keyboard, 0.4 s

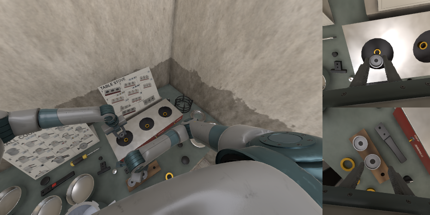R -108 747 104, 0 100 1, 13 -1 99, 72. L -273 702 315, 0 100 0, 78 0 62, 39. Base. Camera 853, 0 78 62, 100 0 0

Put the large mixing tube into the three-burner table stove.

R> a1 f1 s2 L> x10
